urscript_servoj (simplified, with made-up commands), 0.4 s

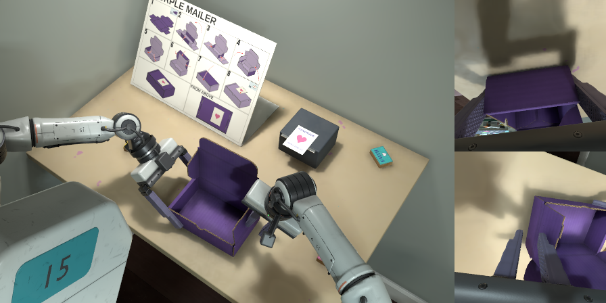R joints 117 33 -107 94 -62 67 -126, 501 -70 88, 10 33 -94, -3 94 33, 26. L joints 108 47 -119 91 -36 54 -71, 504 116 20, 0 -68 -74, 100 -1 0, 120. Torso joints 197. Base. Camera -15 -336 1087, 52 34 -78, 54 -84 -1
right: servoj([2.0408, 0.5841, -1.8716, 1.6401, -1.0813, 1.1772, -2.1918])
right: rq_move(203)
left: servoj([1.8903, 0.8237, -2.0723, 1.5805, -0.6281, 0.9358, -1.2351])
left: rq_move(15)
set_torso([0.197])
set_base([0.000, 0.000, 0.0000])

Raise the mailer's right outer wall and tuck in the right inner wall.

right: servoj([2.0075, 0.6117, -1.8421, 1.6438, -1.0489, 1.1217, -2.2180])
right: rq_move(179)
left: servoj([1.8962, 0.8176, -2.0781, 1.5817, -0.6357, 0.9344, -1.2247])
left: rq_move(25)
